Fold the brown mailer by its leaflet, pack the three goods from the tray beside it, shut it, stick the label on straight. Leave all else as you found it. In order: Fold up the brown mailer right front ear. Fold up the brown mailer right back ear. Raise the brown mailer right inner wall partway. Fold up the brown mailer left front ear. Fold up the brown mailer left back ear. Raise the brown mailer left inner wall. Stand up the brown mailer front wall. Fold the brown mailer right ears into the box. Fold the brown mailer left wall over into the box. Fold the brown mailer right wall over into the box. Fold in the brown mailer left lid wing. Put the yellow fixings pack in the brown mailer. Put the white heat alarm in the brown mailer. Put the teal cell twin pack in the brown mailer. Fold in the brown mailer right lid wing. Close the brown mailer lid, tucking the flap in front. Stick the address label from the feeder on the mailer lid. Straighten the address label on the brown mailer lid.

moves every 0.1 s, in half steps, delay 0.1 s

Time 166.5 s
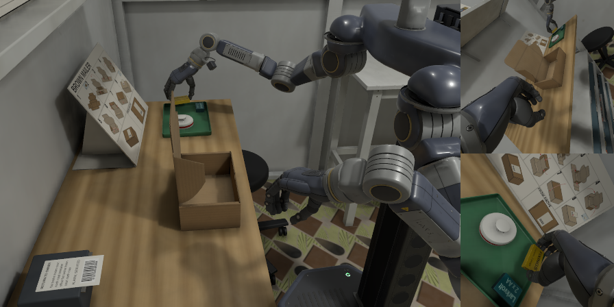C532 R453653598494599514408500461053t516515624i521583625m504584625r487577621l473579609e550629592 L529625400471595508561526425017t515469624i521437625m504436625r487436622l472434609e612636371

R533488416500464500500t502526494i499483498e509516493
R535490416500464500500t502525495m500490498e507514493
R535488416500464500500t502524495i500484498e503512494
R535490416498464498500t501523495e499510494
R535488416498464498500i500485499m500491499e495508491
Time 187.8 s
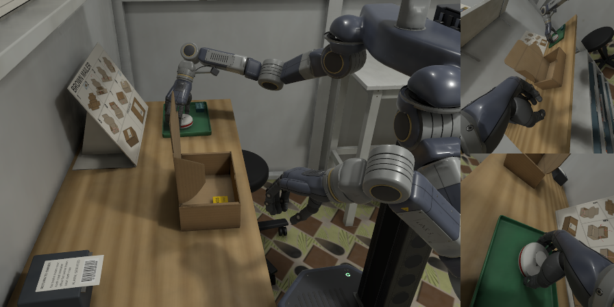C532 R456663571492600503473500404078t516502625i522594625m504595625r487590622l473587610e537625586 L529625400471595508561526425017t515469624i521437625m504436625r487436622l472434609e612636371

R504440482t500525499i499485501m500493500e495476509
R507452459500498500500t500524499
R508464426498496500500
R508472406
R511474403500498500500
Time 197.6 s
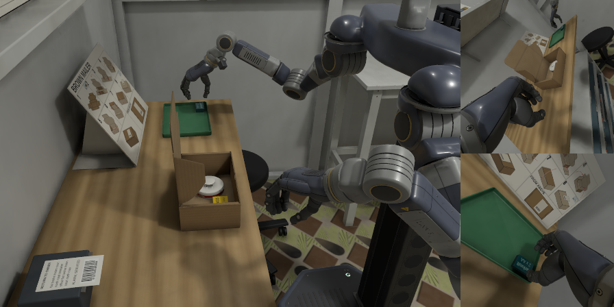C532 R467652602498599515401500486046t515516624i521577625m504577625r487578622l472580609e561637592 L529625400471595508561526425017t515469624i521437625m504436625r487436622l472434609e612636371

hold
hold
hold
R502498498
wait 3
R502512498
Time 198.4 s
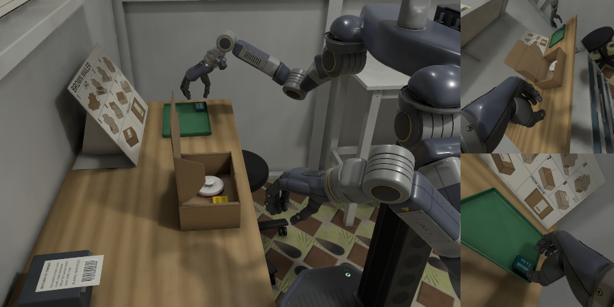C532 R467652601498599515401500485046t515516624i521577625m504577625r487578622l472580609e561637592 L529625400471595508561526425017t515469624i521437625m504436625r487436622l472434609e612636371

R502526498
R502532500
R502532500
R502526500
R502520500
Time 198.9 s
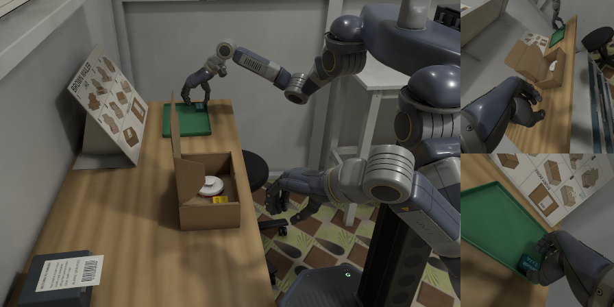C532 R467660601498599515401500485046t515516624i521577625m504577625r487578622l472580609e563640590 L529625400471595508561526425017t515469624i521437625m504436625r487436622l472434609e612636371

R498510500
R492502499
R488500496
R488500496
R498500500t500501500e501496504
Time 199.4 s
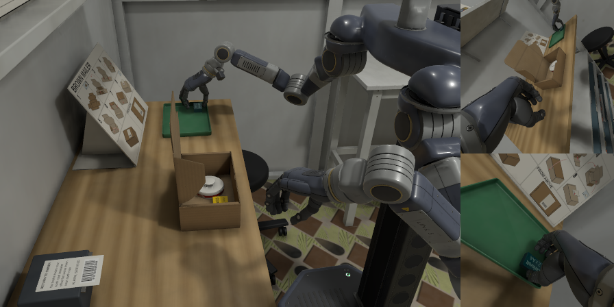C532 R465662601498599515401501485046t515516624i521577625m504577625r487578622l472580609e562641589 L529625400470595508561526425017t515469624i521437625m504436625r487436622l472434609e612636371

R506500501
R508506501
R506514501
R502510500
hold
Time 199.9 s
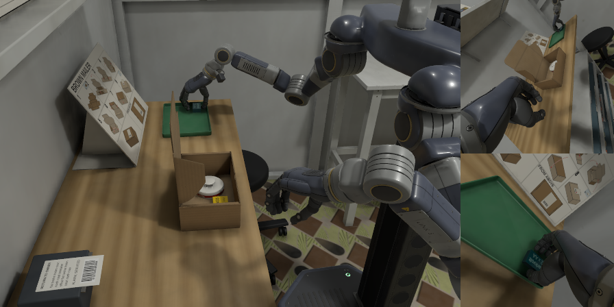C532 R466664601498599515401500485045t515517624i521577625m504577625r487578622l472580609e563641589 L529625400470595508561526425017t515469624i521437625m504436625r487436622l472434609e612636371

hold
Rt500504500i500497500m500496500r500495500l500496500
Rt500512500i500489500m500488500r500488500l500488500
R502500500m500488500r500487500l500488500
R502494500t500510500i500489500m500495500r500494500l500494500
R502472500t500500499i500501500r500496500l500496500
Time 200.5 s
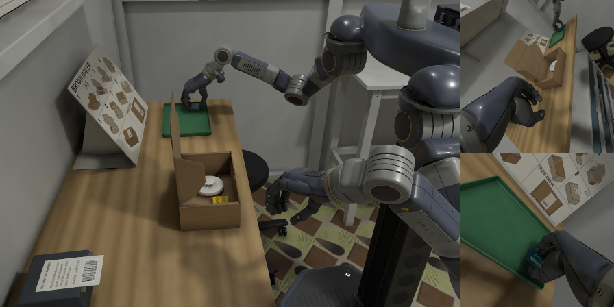C532 R465664601498599515401500485029t515524625i521569625m504567626r487566622l472568609e563641589 L529625400471595509561526425017t515469624i521437625m504436625r487436622l472434609e612636371

R502446498t501512497i500497499m500497499
R506440487502494500500t502523493i500490497m500494498
R508452469500484500500t502530489i500485495m500491496r501495498
R511470447500474500500i500484496
R513482431500468500500t502529489i499483495m501489496r501494498l500498500e502500500
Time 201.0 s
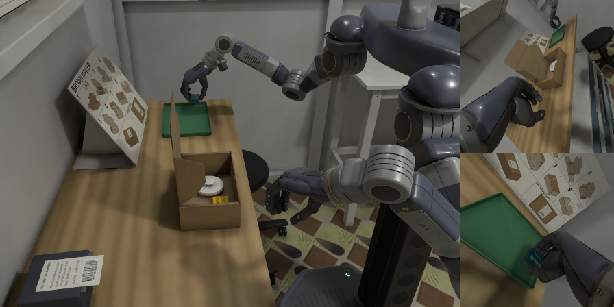C532 R466652596497599515403500477026t516527624i521569625m504567625r487565622l472566609e560637591 L529625400470595508561526425017t515469624i521437625m504436625r487436622l472434609e612636371

R514488425500464500500m501490497r500495499
R514490425500462500500t501528490
R514490425498462500500i500482495
R516490425498464500500
R516488423500464500500e488498498
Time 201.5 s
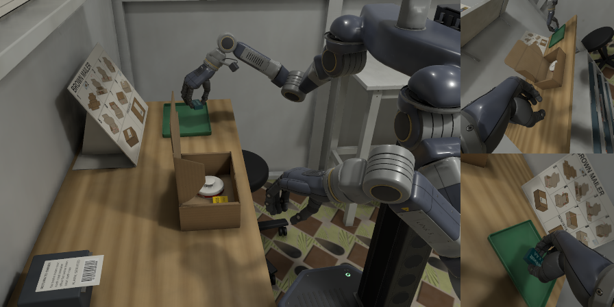C532 R470649575491599513417500445026t517527624i520569625m504567625r487564622l472564609e560638590 L529625400471595508561526425017t515469624i521437625m504436625r487436622l472434609e612636371

R514488425500464500500t499528489i500483495e486494498
R514490425498462500500e480494495
R514490425498462500500
R514490425500464500500
R514488425500464500500
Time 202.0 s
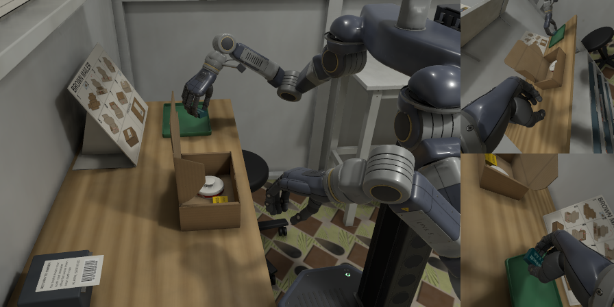C532 R473646554487599509441500419026t517527624i521569625m504567625r487564622l472564609e555637589 L529625400471595509561526425017t515469624i521437625m504436625r487436622l472434609e612636371

R514488425500464500500
R514488425500464500500
R514490425498464500500e465486489
R514490427498464500500
R514490427500462500500
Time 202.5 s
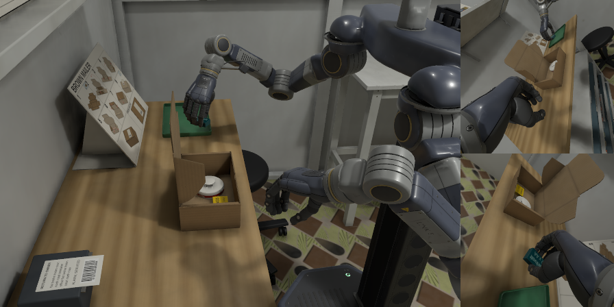C532 R477644532485599504473500404026t517527624i521569625m504567625r487564622l472564609e546635586 L529625400471595508561526425017t515469624i521437625m504436625r487436622l472434609e612636371

R514490425500462500500
R512490425500464500500
R510492425498466500500
R509494414498478500500t498528490r501495498e458484466
R509494404500490500500e459484462
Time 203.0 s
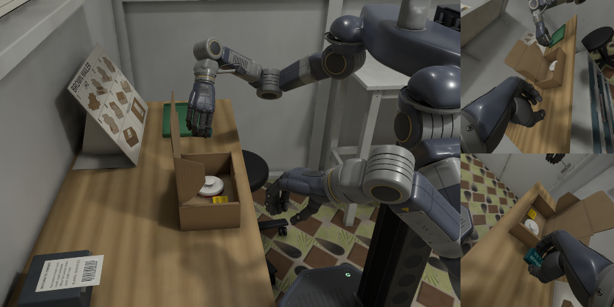C532 R480641511485599499507500400026t517527624i521569625m504567625r487564622l472564609e534631578 L529625400471595509561526425017t515469624i521437625m504436625r487436622l472434609e612636371

R509496398500496500500e458488454
R506500396e458490448
R504500396e459488444
R504500396e462486438
R504500396t499527491i500485496e464484435
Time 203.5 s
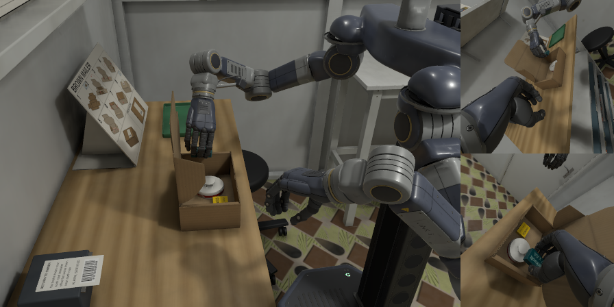C532 R481641481485599499510501401026t515527624i521569625m504567625r487565622l472564609e522627565 L529625400471595509561526425017t515469624i521437625m504436625r487436622l472434609e612636371

R504498396e467482431
R504500396e470482425
R503500404e475480428
R502500442t500527491i499487496m500492497r501496499
R502498484
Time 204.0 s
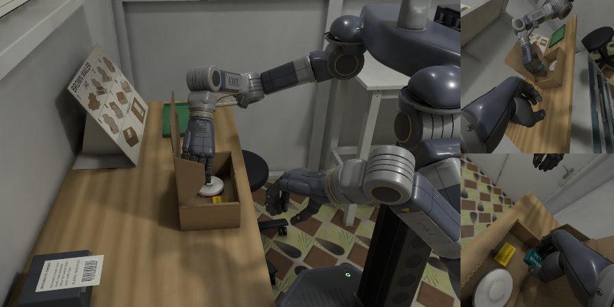C532 R482642453485599499510501401026t515526624i521568625m504566625r487565622l472564609e514621545 L529625400471595509561526425017t515469624i521437625m504436625r487436622l472434609e612636371

Rt500526491
hold
hold
Rt501527491
hold
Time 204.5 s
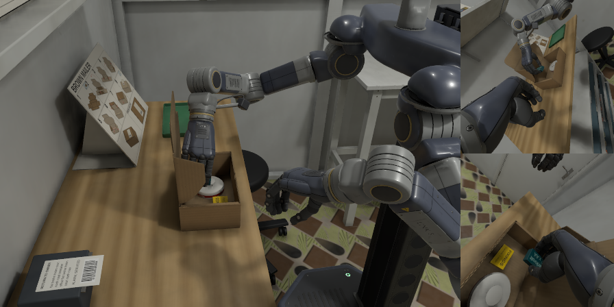C532 R482642453485599499510500400026t515526624i521568625m504567625r488565622l472564609e513621543 L529625400470595509561526425017t515469624i521437625m504436625r487436622l472434609e612636371

R499498504
hold
R501498504
hold
hold
R502528502
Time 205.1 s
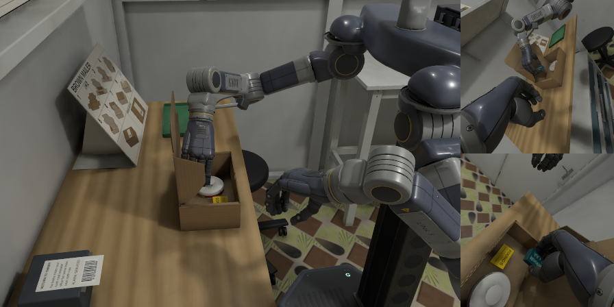C532 R482642453485599499510500400026t515526624i521568625m504567625r488565622l472564609e513621544 L529625400470595509561526425017t515469624i521437625m504436625r487436622l472434609e612636371

R500560500
R500568502
R502560502
R502550502
R502542502
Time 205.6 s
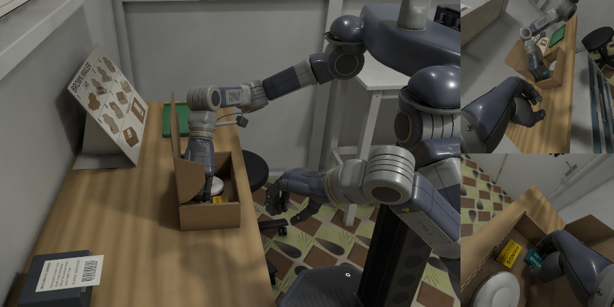C532 R482655453485599499510500400026t515526624i521568625m504567625r488565622l472564609e517629544 L529625400471595509561526425017t515469624i521437625m504436625r487436622l472434609e612636371

R502532502e507510505
R502524502
R502512502
hold
Rt502528490
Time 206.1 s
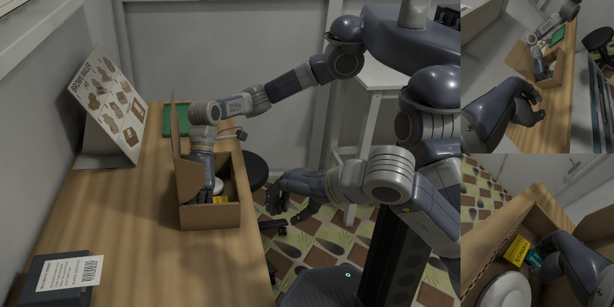C532 R482664453485599499510500400026t515526624i521568625m504567625r488565622l472564609e519632545 L529625400470595509561526425017t515469624i521437625m504436625r487436622l472434609e612636371

hold
Rt501521494i500490498m500494498r500497499 L499500506
Rt500507498i500496499m500498499r500499500 L482512530497512504500
Rt499499500i500501500m500501500r500501500l500501500 L462522556495524507500
Rt499498500i500502500m500502500r500502500l500503500 L453526564495528507500e452506498
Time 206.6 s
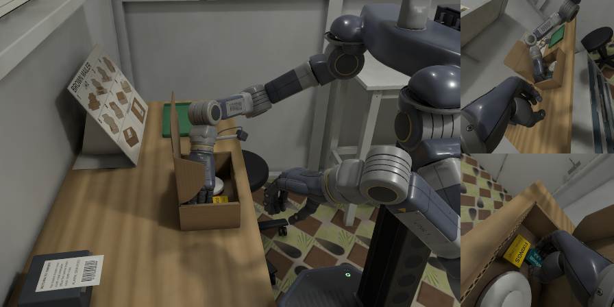C532 R482664453484599499510500400027t516526624i521569625m504567625r488565622l472564609e519632545 L527627403470595509558526423017t515469624i521437625m504436625r487436622l472434609e610637371

R500494502t499497500i500503500m500503500r500504500l500504500 L455528567495528507500e450502499
R502480502t500496500i500504500m500504500r500505500l500505500 L457528565495528507500e447504503
R504464503t500494500i500506500m500506500r500509500l500511500 L457528565495528507500e443504505
R504448503t500496500i500503500 L455526565495528509500e441502506
R502436502 L455528565495528509500e440500510
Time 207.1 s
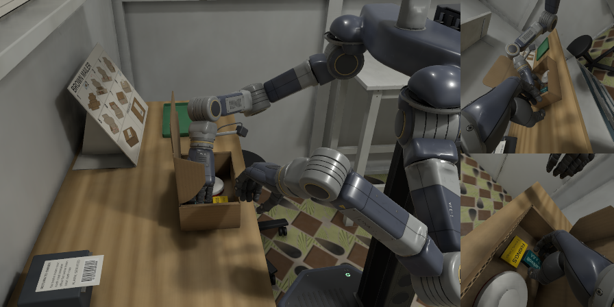C532 R482660453485599499510500400038t515520624i521574625m504572626r488572622l473571610e518630545 L513635420467593513533525409017t515469624i521437625m504436625r487436622l472434609e595638372

R501424506 L455528565495528509500e438498512
R506420517498502500500 L458524561497526508500e442496512
R512442550494510497500 L475514537
R519468585491518495500 L496504514500504502500
R523482604487522492500 L504498503
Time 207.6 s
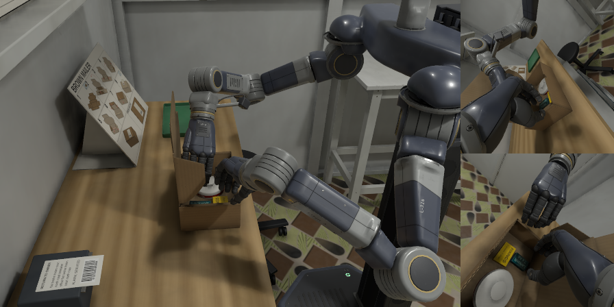C532 R483641458485599497507498400042t515518624i521575625m504575626r488576622l473577609e515623548 L502642435465592518510523403018t515469624i521437625m504436625r487436622l472434609e580637374

R524486606487522492500e552538581
R522488606489522492500
R522488606489522492500
R522488606489520492500
R523486604489520490500
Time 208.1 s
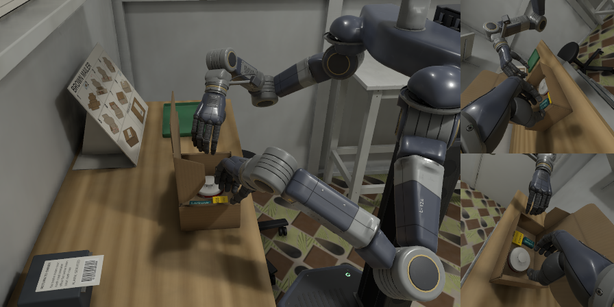C532 R489637486490599488485486402042t515518624i521575625m504575626r488576622l473577609e531635570 L502642436464592518510523403018t515469624i521437625m504436625r487436622l472434609e580638374

R518482595489520489500e557518540
R513480584490520487500e548510533
R505484557486516480500e526504520
R498490528486512472500
R494492515486510468500
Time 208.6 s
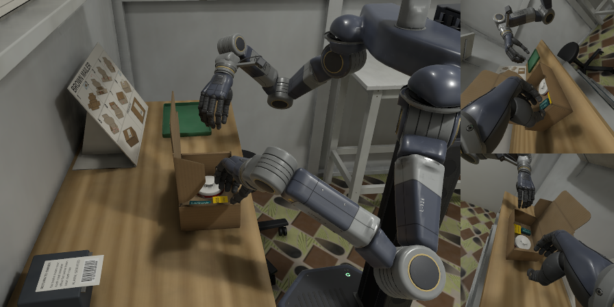C532 R492632510498597477465478409042t515518624i521575625m504575626r488576622l473577609e545640580 L502642436464592518510523403018t515469624i521437625m504436625r487436622l472434609e580638374

R494490513486510468500
R496488514484510468500
R498490514484510470500
R496490516486510470500
R494488515486510468500
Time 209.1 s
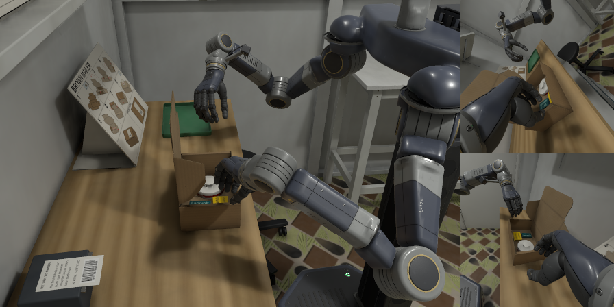C532 R492630513525589462449478416042t515518624i521575625m504575626r488576622l473577609e544640580 L502642436464592518510523403018t515469624i521437625m504436625r487436622l472434609e580638374

R494488513484510468500
R494488511484510470500
R496490512484510470500
R496490514486510470500e504498503
R496488514486510470500e503498504
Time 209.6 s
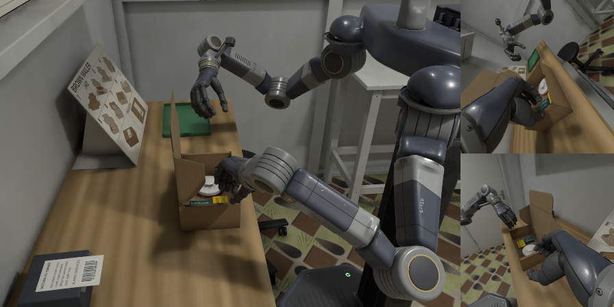C532 R490626516545571447436484425042t515518624i521575625m504575626r488576622l473577609e543640579 L502642436464592518510523403018t515469624i521437625m504436625r487436622l472434609e580638374

R496488514484510470500
R496490514484510468500
R496490514486510468500
R498490512486510470500
R498490512484510470500
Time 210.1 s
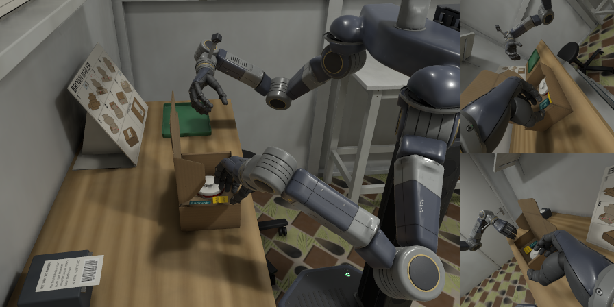C532 R489622520558546433426496433042t515518624i521575625m504575626r488576622l473577609e544640579 L502642436464592518510523403018t515469624i521437625m504436625r487436622l472434609e580638374

R498490512484510470500
R498490512484512470500
R498490512484512468500
R498490512486510468500
R498492512486508470500e514508502
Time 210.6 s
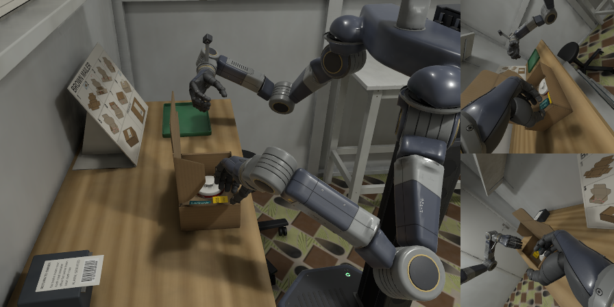C532 R488618523560517422420510441042t515518624i521575625m504575626r488576622l473577609e548644578 L502642436464592518510523403018t515469624i521437625m504436625r487436622l472434609e580638374

R500492512484510470500e518510500
R500490512484510470500
R501490510486510472500
R501494506492506483500
hold
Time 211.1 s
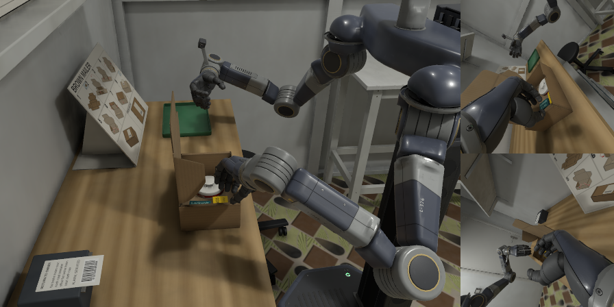C532 R487615526553488416420526446042t515518624i521575625m504575626r488576622l473577609e552647577 L502642436464592518510523403018t515469624i521437625m504436625r487436622l472434609e580637374

hold
R502498498500500500500
hold
Rt500501500i500501500
Rt516508500i500511500m500505501
Rt540526493i502532496m500526503r499512501l499504499
Rt551547478i504553483m500549497r498529499l494517496
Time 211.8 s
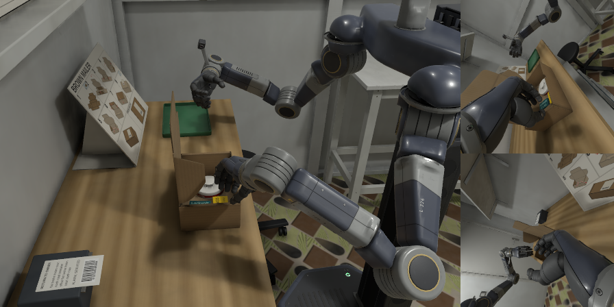C532 R487615526552486416420528446042t518520625i521578625m504576626r488576622l473577609e553648577 L502642436464592518510523403018t515469624i521437625m504436625r487436622l472434609e580637374

Rt536561462i505550477m501563482r496556484l491529490
Rt501563455m501546479r496551480l490536481
Rt491540469m501527481r497532482l493527482
Rt486520486i501508492m500511489r499513488
Rt492506497m500506493r499507492l499506493
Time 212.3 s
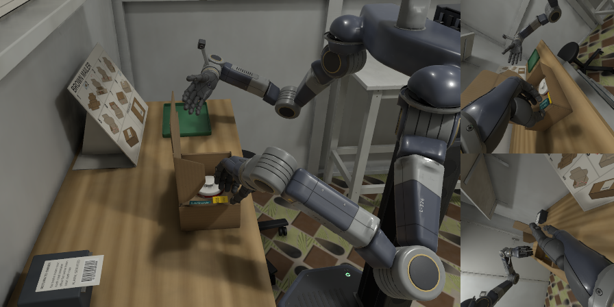C532 R487615526552486416420528446030t564598577i526638603m505648608r483638605l461617592e553648577 L502642436464592518510523403018t515469624i521437625m504436625r487436622l472434609e580637374

R500500500t495502501r500505495 L500504500500502502500
R480508497t497501500l499502497 L492526501499506506500
R460518495l499502497 L480550501498512512500
R452522494l499502497 L474560501500512514500
R456520496r500500499 L474556501500510514500
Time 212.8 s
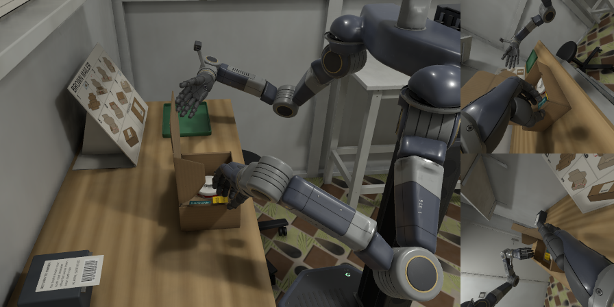C532 R482617526552486416420527446030t555604574i527644597m505654602r483645597l460621588e550646576 L499648436461590519504522403018t515469624i521437625m504436625r487436622l472434609e581641377

R476510497r500501499 L474548499500504514500
Rr500500499l500502497 L472540496500498514500e506516515
R502498498r500499500 L480536497500498512500e507512511
Rr500499501 L488534498499498508500
R502500500 L494530499499498504500
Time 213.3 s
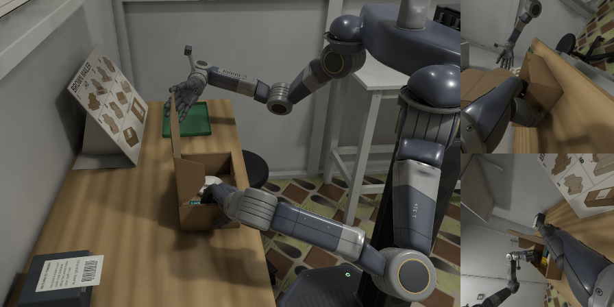C532 R476620525552486416420527446029t555604574i527644597m505654601r483645597l461621588e545644576 L491661436450584521497523403018t515469624i521437625m504436625r487436622l472434609e582647382

L498526500
L502520498
L500520498
hold
Lt500501500
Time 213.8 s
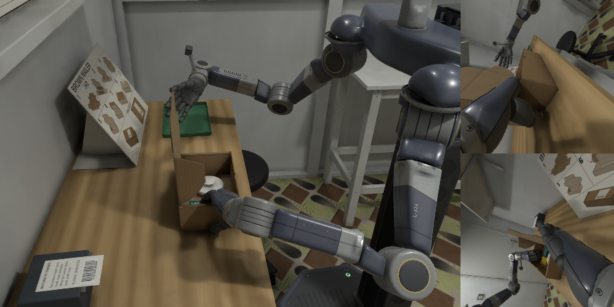C532 R476620525552486416420527446029t555604574i527644597m505654601r483645598l461621588e545644576 L490664436450584521499523403017t515469624i521437625m504436625r487436622l472434609e583648383

hold
R500498498 Lt501502501
R501498496
Li500499500
R499498496
hold
Lt502503501
